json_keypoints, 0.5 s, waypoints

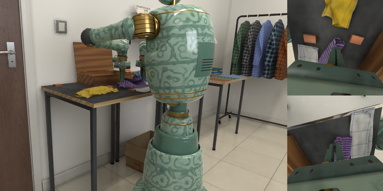R 408 -155 867, 0 0 -100, -100 0 0, 8. L 417 44 867, -1 -1 -100, 100 0 -1, 3. Base. Camera -647 1052 1094, 64 -74 -22, -75 -66 4
{"right": {"points": [407.7, -155.3, 987.1, 422.2, -155.2, 867.1, 393.8, -155.3, 867.1]}, "left": {"points": [417.7, 44.5, 987.4, 428.3, 43.7, 867.4, 405.7, 43.8, 867.5]}, "base": [0.0, 0.0, 0.000]}

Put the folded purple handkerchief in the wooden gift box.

{"right": {"points": [437.9, -151.3, 1032.0, 451.9, -151.2, 912.0, 424.4, -151.3, 912.0]}, "left": {"points": [444.2, 48.8, 1032.3, 455.4, 48.3, 912.2, 431.3, 48.4, 912.3]}, "base": [0.2, 0.2, 0.000]}
